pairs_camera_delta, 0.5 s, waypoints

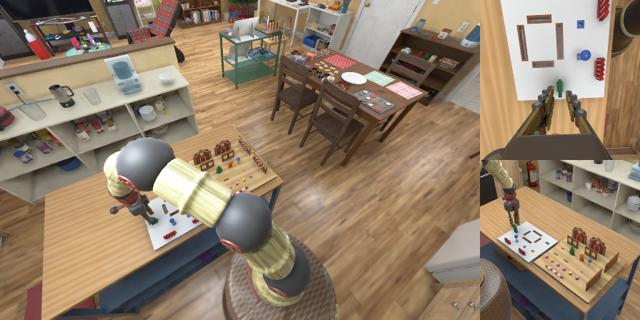R -447 278 908, -1 63 78, 53 67 -53, 26. Base. Camera 1846, 1 -62 -78

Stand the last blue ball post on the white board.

position x=+48 y=-56 z=+0 grip=+10 | base forward=+0 left=+0 turn_left=+0.0
